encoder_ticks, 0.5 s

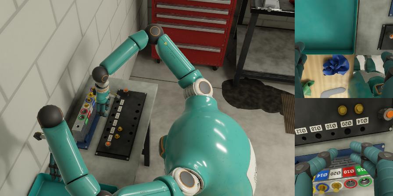R joints 141 62 -113 103 121 -70 -31, 485 -142 126, 0 3 -100, 5 100 3, 20, tips 0 -19 145, 12 18 146, -12 19 147. L joints 138 74 -79 84 -62 114 -44, 469 257 336, 0 0 -100, 0 -100 0, 126, tips 0 75 145, 12 -74 147, -12 -74 147. Torso joints 428. Base. Camera 42 757 1305, 17 -65 -74, -97 -24 -1
3650,2755,766,3217,3422,1247,1699,20,0,-19,145,12,18,146,-12,19,147,3616,2892,1151,3007,1343,3350,1551,126,0,75,145,12,-74,147,-12,-74,147,428,0,0,2048

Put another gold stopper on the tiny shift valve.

3644,2767,703,3428,3311,1388,1928,21,0,-19,145,12,19,147,-12,19,146,3619,2892,1152,3006,1342,3353,1551,126,0,75,145,12,-74,147,-12,-74,147,426,0,0,2048
